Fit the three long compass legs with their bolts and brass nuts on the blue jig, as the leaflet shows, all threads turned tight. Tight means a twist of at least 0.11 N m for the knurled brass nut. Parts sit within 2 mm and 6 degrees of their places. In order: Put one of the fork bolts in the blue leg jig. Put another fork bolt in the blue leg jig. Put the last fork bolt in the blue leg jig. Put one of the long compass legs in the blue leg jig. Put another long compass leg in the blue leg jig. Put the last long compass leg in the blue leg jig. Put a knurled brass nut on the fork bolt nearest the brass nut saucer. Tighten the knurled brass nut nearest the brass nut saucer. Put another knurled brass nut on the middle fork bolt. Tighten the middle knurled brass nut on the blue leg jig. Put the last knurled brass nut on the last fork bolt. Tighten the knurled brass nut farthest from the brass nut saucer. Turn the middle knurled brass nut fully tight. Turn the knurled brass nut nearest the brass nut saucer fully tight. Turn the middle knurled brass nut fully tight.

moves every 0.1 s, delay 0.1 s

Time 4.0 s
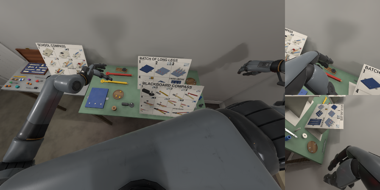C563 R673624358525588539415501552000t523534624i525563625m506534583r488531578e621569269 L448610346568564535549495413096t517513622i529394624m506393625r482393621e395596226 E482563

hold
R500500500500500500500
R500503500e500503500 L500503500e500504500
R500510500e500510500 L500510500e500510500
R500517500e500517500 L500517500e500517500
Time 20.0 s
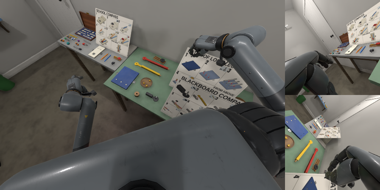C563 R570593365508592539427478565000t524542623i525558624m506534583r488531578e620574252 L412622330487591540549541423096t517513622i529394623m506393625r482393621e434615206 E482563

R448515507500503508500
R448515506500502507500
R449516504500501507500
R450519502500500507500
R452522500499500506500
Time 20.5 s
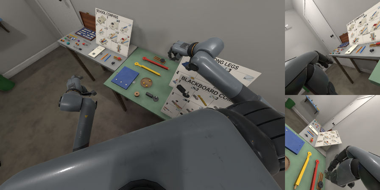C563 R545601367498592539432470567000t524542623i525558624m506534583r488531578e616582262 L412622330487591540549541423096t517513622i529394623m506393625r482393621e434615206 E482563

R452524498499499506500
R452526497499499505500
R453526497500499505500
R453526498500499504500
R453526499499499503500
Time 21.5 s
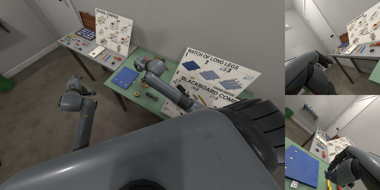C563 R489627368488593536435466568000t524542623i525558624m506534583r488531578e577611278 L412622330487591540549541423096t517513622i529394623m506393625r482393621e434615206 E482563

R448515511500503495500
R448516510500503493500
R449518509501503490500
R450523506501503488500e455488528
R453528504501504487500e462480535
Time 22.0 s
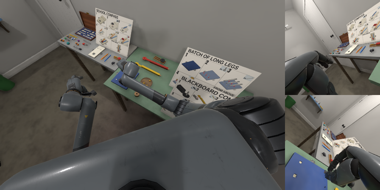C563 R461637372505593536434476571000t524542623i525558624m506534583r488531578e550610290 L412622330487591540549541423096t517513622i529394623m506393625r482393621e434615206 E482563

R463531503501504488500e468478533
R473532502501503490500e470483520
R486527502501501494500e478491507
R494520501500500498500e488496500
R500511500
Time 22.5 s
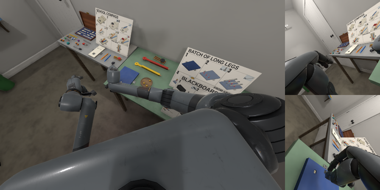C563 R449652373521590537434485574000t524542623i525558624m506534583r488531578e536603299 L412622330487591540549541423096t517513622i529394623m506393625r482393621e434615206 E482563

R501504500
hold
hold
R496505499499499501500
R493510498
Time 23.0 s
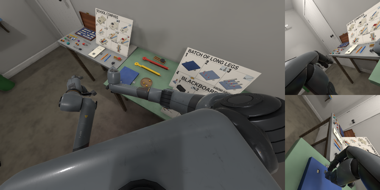C563 R448653373520591537434485573000t524542623i525558624m506534583r488531578e535603299 L412622330487591540549541423096t517513622i529394623m506393625r482393621e434615206 E482563

R495510498499499501500
R498508499
R500506500
R500504500
hold
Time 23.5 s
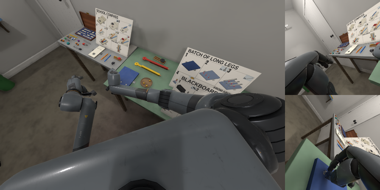C563 R446658372519591536433485573000t524542623i525558624m506534583r488531578e533602298 L412622330487591540549541423096t517513622i529394623m506393625r482393621e434615206 E482563

R501501500
hold
R502500501
hold
R501500500500500499500
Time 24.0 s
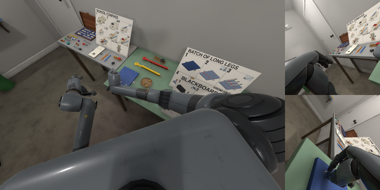C563 R447658373519591536433485573000t524542623i525558624m506534583r488531578e534603298 L412622330487591540549541423096t517513622i529394623m506393625r482393621e434615206 E482563

R499501500501500496500
R497501499502500493500
R496501499502500491500
R497501499502500491500
R497501499502500493500
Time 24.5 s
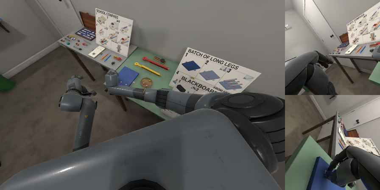C563 R446658373530587539432491572000t524542623i525558624m506534583r488531578e528600299 L412622330487591540549541423096t517513622i529394623m506393625r482393621e434615206 E482563

R499501499501500495500
hold
R500500500
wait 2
Rt502498500i500501500
Rt502499500
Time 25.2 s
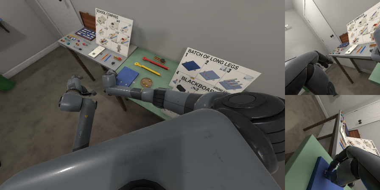C563 R446658372533585540431493572000t524542623i525559624m506534583r488531578e526599298 L412622330487591540549541423096t517513622i529394623m506393625r482393621e434615206 E482563

Rt502499500i500501500
Rt502498500i500501500
Ri500501500
R500501500t501498500i500501500
Rt500496501i500501500
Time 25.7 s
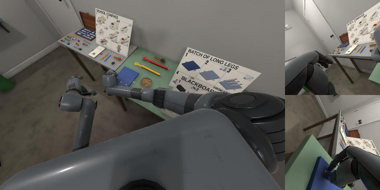C563 R446658372533585540431493572000t525540623i525560624m506534583r488531578e526599299 L412622330487591540549541423096t517513622i529394623m506393625r482393621e434615206 E482563

Rt499495501i500501500
Ri500501500
Rt499495501i500501500
Rt499495501i500501500
Ri500501500
R501500500t500495502i500502500 L500498500
R501495500 L499491500
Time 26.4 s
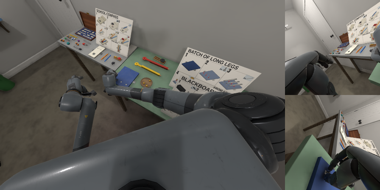C563 R446658372533585540431493572000t523535623i525563624m506534583r488531578e526599299 L412622330487591540549541423096t517513622i529394623m506393625r482393621e434615206 E482563

R500490500t502497502 L497483498
R499485500t501501500 L487483493499499500500
R499480500t500502499i500499501 L475490487498499501500
R500472500 L465498482498499503500
R500463500 L459504478498499504500
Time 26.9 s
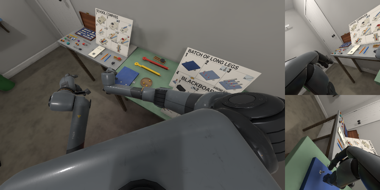C563 R446651372533586540431493572000t524534625i525564625m506534583r488531578e528600299 L404616326485591538549540423096t517513622i529394623m506393625r482393621e429614203 E482563

R500455501e505494511 L457507477497499505500
R500450501500500499500e507486521 L459509477497499505500
R500448500e508480527 L464510480498499505500
R499449499500501500500e506478526 L469509483499499505500
R499453499e503478522 L477506487499499504500
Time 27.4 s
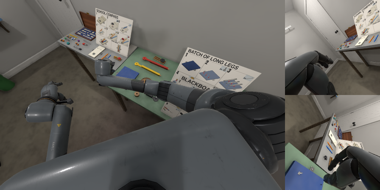C563 R446628373534585540431493572000t524534624i525563625m506534583r488531578e532595307 L384620315478591534547541422096t517513622i529394623m506393625r482393621e424609194 E482563

R499459499e502478520 L484504491
R500469500e502480517 L492501496
R501480501e501487510 L498500499500500501500
R501490501 L500500500
hold
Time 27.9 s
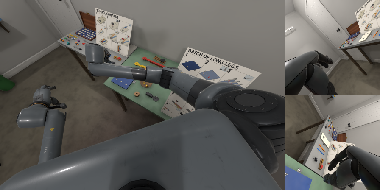C563 R446609372534585540432493573000t524534624i525563625m506534583r488531578e533584317 L377622311474591534546542422096t517513622i529394623m506393625r482393621e422607191 E482563

hold
hold
B500500499
B500500492
B500500478
R502500500 L501499501 B500500461
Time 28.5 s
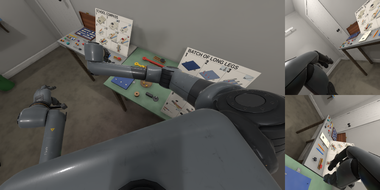C563 R446608372534585540432493573000t524534624i525563625m506534583r488531578e533584317 L377622311474590534546542422096t517513622i529394623m506393625r482393621e423607191 E482563

B500500447
R503500502 L503499502 B500500437
L502500501 B500500430
R501500500 B500500427
B500500429
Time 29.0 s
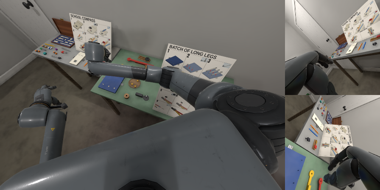C563 R446608373534585539432493573000t524534624i525563625m506534583r488531578e536584316 L377622311474590534546542422096t517513622i529394623m506393625r482393621e422607193 E482563

B500500434
B500500442
B500500453
B500500468
R498499499 L499500499 B500500484
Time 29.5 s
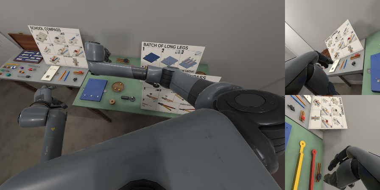C563 R446608372534585539432493573000t524534624i525563625m506534583r488531578e533584317 L377622311474591533546542422096t517513622i529394623m506393625r482393621e422607191 E482563

R497499498 L498500498
hold
hold
hold
hold
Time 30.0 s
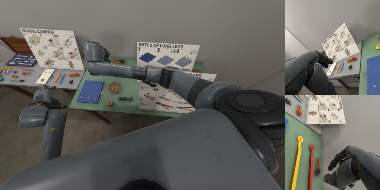C563 R446608372534585540432493573000t524534624i525563625m506534583r488531578e533584317 L377622311474591534546542422096t517513622i529394623m506393625r482393621e423607191 E482563

R503490500500500501500
R508479499499499502500
R520472499499497506500
R533471499498495509500
R545475499497494511500
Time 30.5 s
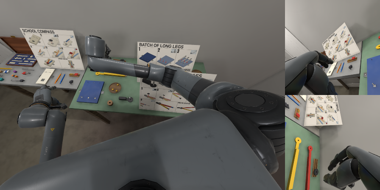C563 R450601372529587540431491571000t524534624i525563625m506534583r488531578e538585318 L377622311474591534546542422096t517513622i529394623m506393625r482393621e423607191 E482563

R552481499497493512500
R555487500498493511500
R555492500498492509500e561508482
R555498500498492507500
R556502501498493505500
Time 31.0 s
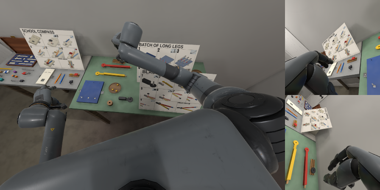C563 R478591372504593538424478561000t524534624i525563625m506534583r488531578e574591310 L377622311474591534546542422096t517513622i529394623m506393625r482393621e422607191 E482563

R555505502499493503500
R554507503499493502500
R553509503499494500500
R553510502500495499500
R553510501500495498500
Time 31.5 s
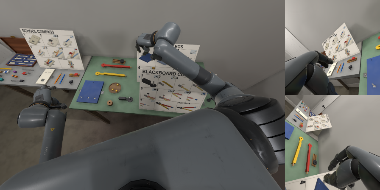C563 R504594373495593536419475552000t524534624i525563625m506534583r488531578e595589297 L377622311474590534546542422096t517513622i529394623m506393625r482393621e422607191 E482563

R553510501500495497500
R552509500500496496500
R552509500499497496500
R552508499499497495500
R553508498499498495500
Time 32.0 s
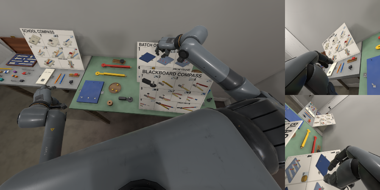C563 R533600373497593536413479545000t524534624i525563625m506534583r488531578e612580280 L377622311474590534546542422096t517513622i529394623m506393625r482393621e422607191 E482563

R553508497499498495500
R552509497500499495500
R552509497500499494500
R552510497499499494500
R552511497499498494500
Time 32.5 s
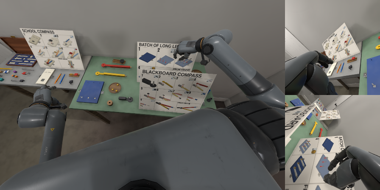C563 R565605372505593536410488542000t524534624i525563625m506534583r488531578e620574265 L377622311474590534546542422096t517513622i529394623m506393625r482393621e422607191 E482563

R551513498499498495500
R550515499500499495500
R550517499500499495500
R550520500500498495500
R548522502501498495500
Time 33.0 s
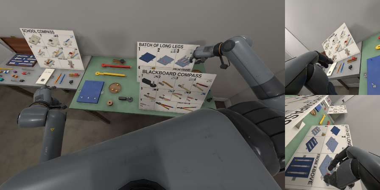C563 R590612371511592536408496540000t524534624i525563625m506534583r488531578e620574259 L377622311474590534546542422096t517513622i529394623m506393625r482393621e422607191 E482563

R546526505502499496500
R543530507503499496500
R539534510503499497500
R536536512504499497500
R532540514504499498500
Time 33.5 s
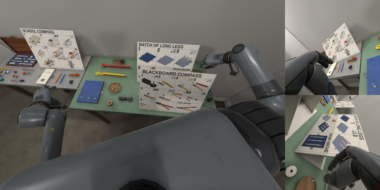C563 R615627374516590540407500537000t524534624i525563625m506534583r488531578e618578262 L377622311474590534546542422096t517513622i529394623m506393625r482393621e422607191 E482563

R528542514504499498500
R522540513504500499500
R515537511504500499500
R508529507
R503520503
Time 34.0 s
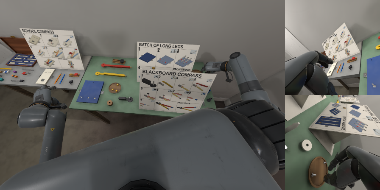C563 R629650382518586548406500535000t524534624i525563625m506534583r488531578e610586275 L377622311474590534546542422096t517513622i529394623m506393625r482393621e422607190 E482563

R501510501
hold
hold
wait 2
R500500500
R500501500
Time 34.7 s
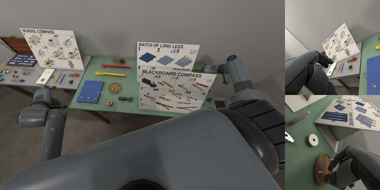C563 R629654382518586548406500535000t524534624i525563625m506534583r488531578e609587276 L377622311474590534546542422096t517513622i529394623m506393625r482393621e422607191 E482563

R500503499
R500506499
R500508500
R500508500
R500508500
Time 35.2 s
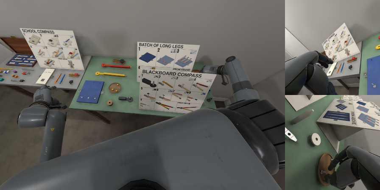C563 R629657382518586548406500535000t524534624i525563625m506534583r488531578e608588278 L377622311474590534546542422096t517513622i529394623m506393625r482393621e422607191 E482563

R500507500
R500505500
R500503500501500500500
hold
hold
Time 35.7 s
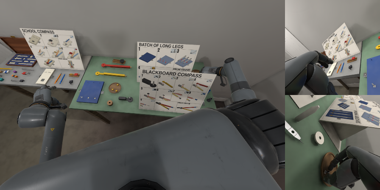C563 R629659382518586548406500535000t524534624i525563625m506534583r488531578e607589278 L377622311474590534546542422096t517513622i529394623m506393625r482393621e422607191 E482563

hold
R499500499
hold
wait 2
Rt500504499i500497499
hold
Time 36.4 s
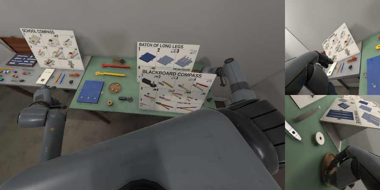C563 R629659382518586548407500535000t524534624i525563625m506534583r488531578e607589278 L377622311474590534546542422096t517513622i529394623m506393625r482393621e422607191 E482563

Rt500504499i500497499
Rt500503500i500497500
Rt500503500i500498500
Rt500503499i500497499
Rt500505499i500497499
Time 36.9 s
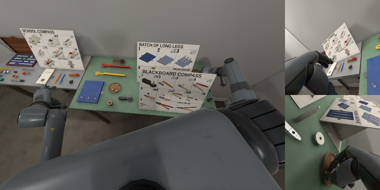C563 R629659382518586548406500535000t524539624i525558624m506534583r488531578e607589278 L377622311474590534546542422096t517513622i529394623m506393625r482393621e422607191 E482563

Rt500503499i500497499
Rt500503500i500497499
Rt501504499
hold
Rt501503499
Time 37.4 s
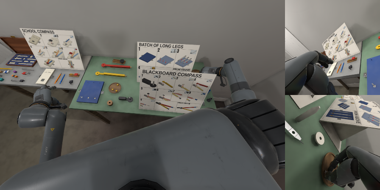C563 R629659382518586548406500535000t524541623i524558623m506534583r488531578e607589278 L377622311474590534546542422096t517513622i529394623m506393625r482393621e422607191 E482563

hold
R500498500t500502499
R500497500
R500494500
R500492499
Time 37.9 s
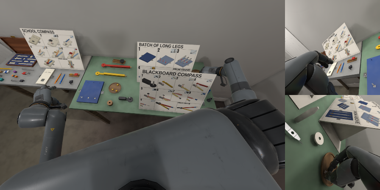C563 R629658382518586548406500535000t524540623i524557623m506534583r488531578e608589277 L377622311474590534546542422096t517513622i529394623m506393625r482393621e422607191 E482563

R500491499
R500492500
hold
R500498500
hold
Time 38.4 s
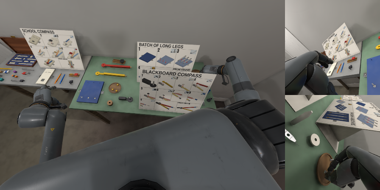C563 R629655382518586548406500535000t524540623i524557623m506534583r488531578e609588276 L377622311474590534546542422096t517513622i529394623m506393625r482393621e422607191 E482563

hold
R499490499
R497479499499500500500
R493468497e513487486
R486462495498500500500
R478459491497500500500
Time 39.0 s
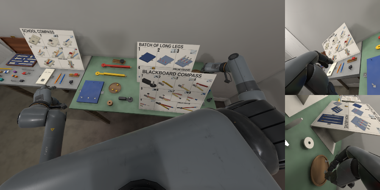C563 R627645381519586547407501536000t524540623i524557623m506534583r488531578e614583270 L377622311474590533546542422096t517513622i529394623m506393625r482393621e422607191 E482563

R472459488496501500500
R468461487496501501500
R466463487496500502500
R465465487497500503500
R463466489497500503500
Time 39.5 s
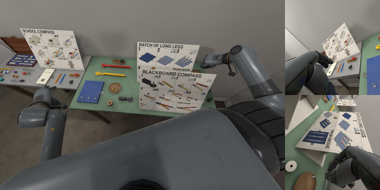C563 R613625375518589542407502537000t524540623i524557623m506534583r488531578e619577261 L377622311474590534546542422096t517513622i529394623m506393625r482393621e422607191 E482563

R460468492498500503500
R458470495499499504500
R458470497500499504500e503492503
R458469499500499504500
R459469500500500504500
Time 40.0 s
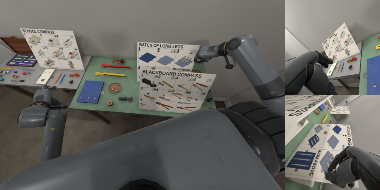C563 R589606371512591539407497536000t524540623i524557623m506534583r488531578e621572260 L377622311474590534546542422096t517513622i529394623m506393625r482393621e422607191 E482563

R460467500501500504500
R461466500501499504500
R462467500501499504500
R464471500501498504500
R468477499502498503500
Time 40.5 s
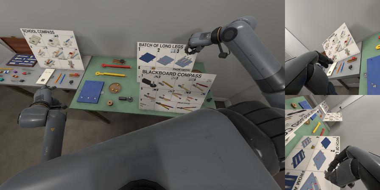C563 R569590371506591540407491535000t524540623i524557623m506534583r488531578e621569266 L377622311474590534546542422096t517513622i529394623m506393625r482393621e423607191 E482563

R476484498501498502500
R483490498501498502500
R491495499
R498498500500500501500
hold
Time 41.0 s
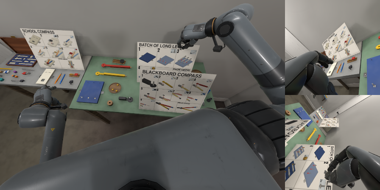C563 R557582370502591542406487532000t524540623i524557623m506534583r488531578e621567271 L377622311474590534546542422096t517513622i529394623m506393625r482393621e423607191 E482563

hold
hold
B500500508
B500500522
R499500500 L499500499 B501500539
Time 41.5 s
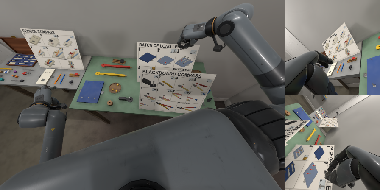C563 R557582370501591542406486533000t524540623i524557623m506534583r488531578e621567271 L377622311474590534546542422096t517513622i529394623m506393625r482393621e422607191 E482563

R497500501 B501500553
L498501499 B501500563
B501500569
B501500572
R500500499 B501500572
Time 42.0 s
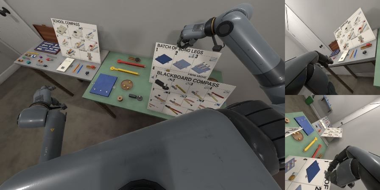C563 R557582370501591542406486533000t524540623i524557623m506534583r488531578e621567271 L376622310474591533546542422096t517513622i529394623m506393625r482393621e423607190 E482563

B501500569
B501500561
B500500550
B500500536
R502499499 L501499500 B500500520
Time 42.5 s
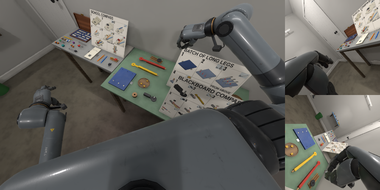C563 R557582370501591542406486533000t524540623i524557623m506534583r488531578e621567272 L376622310474591534546542422096t517513622i529394623m506393625r482393621e423607189 E482563

hold
R502500500 L502500502
L501500501
hold
hold
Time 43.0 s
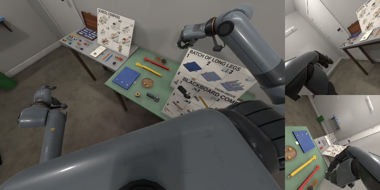C563 R557582370501591542406486533000t524540623i524557623m506534583r488531578e621567271 L377622311474590534546542422096t517513622i529394623m506393625r482393621e422607191 E482563

hold
R497495499499501501500
R492494498498503502500
R484509496497505503500
R476527493497507505500
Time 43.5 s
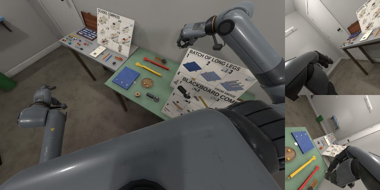C563 R555581370501591541407485535000t524540623i524557623m506534583r488531578e621567272 L376622311474590534546542422096t517513622i529394623m506393625r482393621e422607191 E482563

R470536491498509508500
R466537489498510509500
R463535488498510510500
R460533489499510510500e482538496
R458531492499510510500
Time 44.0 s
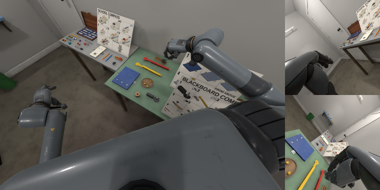C563 R539598365494593536417476550000t524540623i524557623m506534583r488531578e618575269 L376622311474590533546542422096t517513622i529394623m506393625r482393621e422607191 E482563

R456529495500509510500
R456529499500508509500
R455528503499506507500
R454527504499504505500
R454527504500503503500
